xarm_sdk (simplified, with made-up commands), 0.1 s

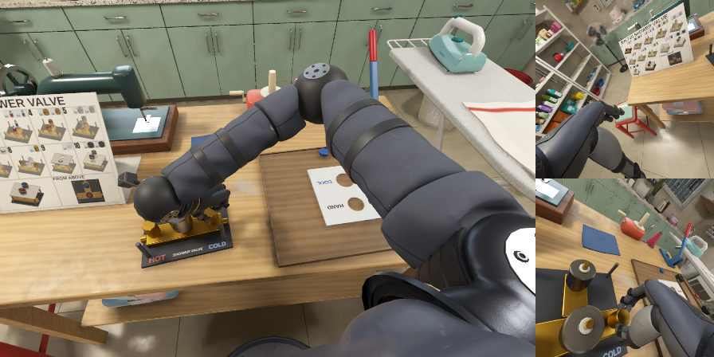R 470 -80 78, 1 0 -100, 57 -82 0, 21, tips 12 27 124, 24 61 125, 7 64 125, -10 41 57, -21 41 52. L 291 465 313, 0 0 -100, -98 -18 0, 96, tips 15 12 123, 21 -106 124, 4 -106 125, -13 -107 122, -28 -104 102. Base. Head -30 50. Camera 117 -39 592, 56 -32 -77, -50 -87 0
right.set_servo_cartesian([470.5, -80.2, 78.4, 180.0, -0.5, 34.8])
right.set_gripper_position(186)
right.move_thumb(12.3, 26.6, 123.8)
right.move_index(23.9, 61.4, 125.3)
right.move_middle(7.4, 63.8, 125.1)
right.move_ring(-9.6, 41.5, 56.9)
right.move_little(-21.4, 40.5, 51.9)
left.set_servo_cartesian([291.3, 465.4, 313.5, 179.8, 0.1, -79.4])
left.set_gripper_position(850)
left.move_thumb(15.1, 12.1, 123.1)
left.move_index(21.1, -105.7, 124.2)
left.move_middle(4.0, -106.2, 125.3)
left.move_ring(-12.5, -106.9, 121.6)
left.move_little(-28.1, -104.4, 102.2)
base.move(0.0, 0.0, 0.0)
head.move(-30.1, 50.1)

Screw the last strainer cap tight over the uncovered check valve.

right.set_servo_cartesian([470.5, -79.1, 78.6, 179.9, 0.1, 14.5])
right.set_gripper_position(55)
right.move_thumb(18.4, 60.5, 109.8)
right.move_index(20.8, 44.4, 118.8)
right.move_middle(5.7, 46.5, 116.8)
right.move_ring(-10.2, 42.2, 55.8)
right.move_little(-21.4, 41.3, 51.2)
left.set_servo_cartesian([291.2, 465.8, 313.7, 179.8, 0.0, -79.4])
left.move_thumb(15.0, 12.0, 123.1)
